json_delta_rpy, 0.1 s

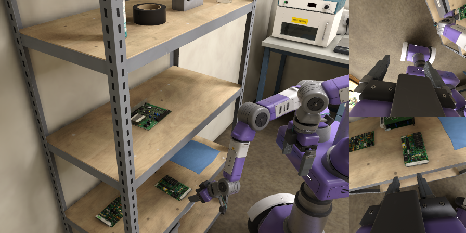R 542 -97 607, 46 -53 -71, -75 -66 0, 48. L 320 220 1047, 0 0 -100, 0 -100 0, 94. Camera 833 903 1687, -16 -83 -53, -98 18 1

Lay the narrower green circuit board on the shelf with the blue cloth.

{"done": true}
